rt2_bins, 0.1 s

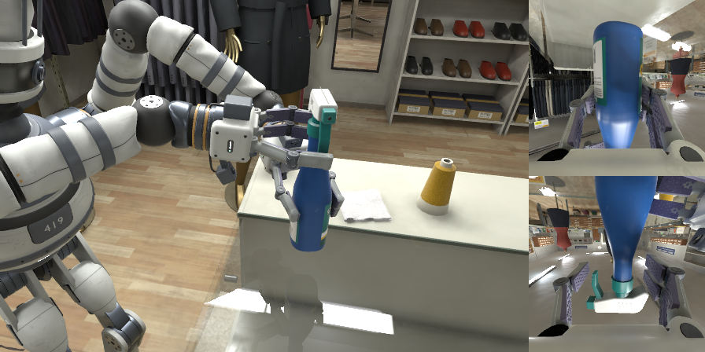R 591 160 253, 86 49 -11, -50 87 0, 88. L 591 162 140, 75 -59 -31, 62 79 0, 59. Camera 766 -275 507, -43 71 -56, 85 53 2

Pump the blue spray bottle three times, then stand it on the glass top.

0 114 119 128 128 128 128 69 128 128 128 128 128 128 154
